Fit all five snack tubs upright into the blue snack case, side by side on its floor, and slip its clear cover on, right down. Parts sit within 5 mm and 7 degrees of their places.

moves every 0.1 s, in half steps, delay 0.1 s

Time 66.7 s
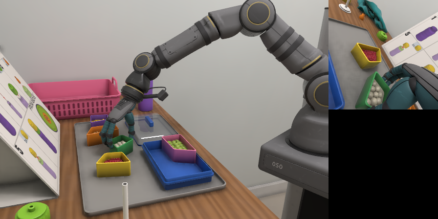C519 R473581420500600500428500430054t512505605i518572606m503571605e560500441

R500464498
R500452498
R500444498
R502442500500498500500
R506452499500492500500
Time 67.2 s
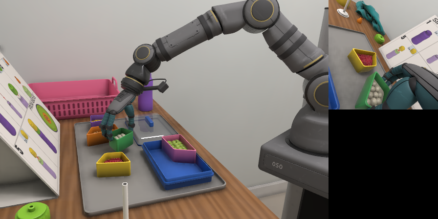C519 R473574420500600500428500430054t512505605i518572606m503570606e562498440

R517464497500480500500
R534478494500460500500
R550486493500442500500
R561490490500428500500
R567494489500422500500
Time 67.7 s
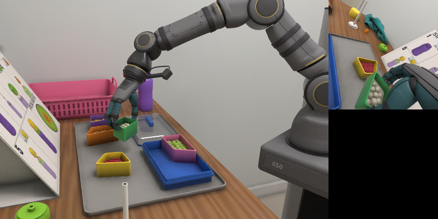C519 R477567420500600500442500419054t512505605i518572606m503570606e564496441

R569498490500420500500
R569500490500420500500
R565502489500424498500
R557504490500432498500
R544508491500446498500
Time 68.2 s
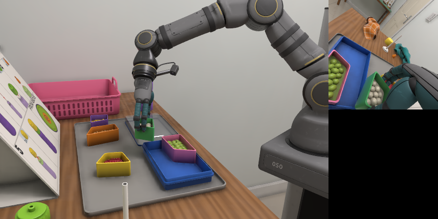C519 R491566418499600500492500400054t512505605i518572606m503570606e565496444

R532512493500462498500
hold
R509506497500490500500
hold
hold
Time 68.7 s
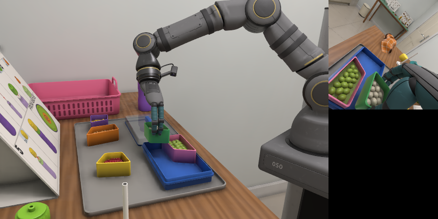C519 R497568417500600500518500402054t512505605i518572606m503570606e564497444

hold
R500500498500500498500
R498504498
R499510496499500496500
R499512496t501511500
R498514498
